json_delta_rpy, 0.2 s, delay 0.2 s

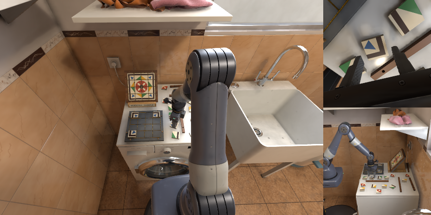R 483 5 39, 0 1 -100, 86 -50 -1, 56. Base. Camera 20 145 711, 66 -7 -75, -11 -99 0

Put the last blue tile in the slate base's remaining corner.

{"arm": {"position": {"x": 0.2, "y": 0.5, "z": -1.1}}}
